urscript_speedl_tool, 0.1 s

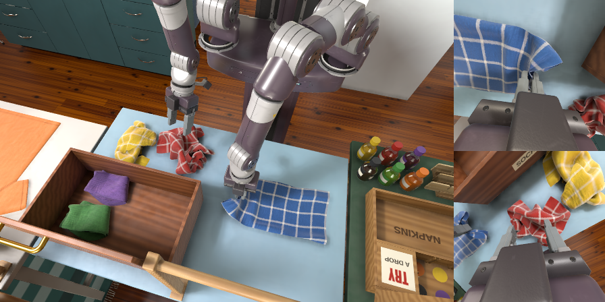R -143 701 552, -16 94 -30, -76 8 65, 60. L 55 811 367, 3 100 -2, -96 3 27, 10. Base. Camera 1657, 1 84 55, 100 -1 0

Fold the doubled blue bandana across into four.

speedl(in_tool([0.000, 0.000, 0.000, 0.00, 0.00, 0.00]), a=5) # right
rq_move(92) # right
speedl(in_tool([-0.004, -0.057, -0.093, -0.09, 0.02, 0.00]), a=5) # left
rq_move(240) # left
set_base([0.000, 0.000, 0.00])
